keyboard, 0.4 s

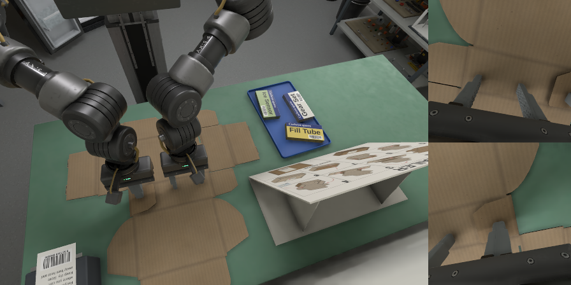R -176 608 185, 5 98 -20, -97 0 -24, 0. L -47 613 221, 5 98 -21, -97 0 -24, 64. Base. Camera 629, 4 87 49, 100 -4 0

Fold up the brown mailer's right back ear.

R> d1 f4 L> d26 r37 w13 x40 B 0 0 -0.1
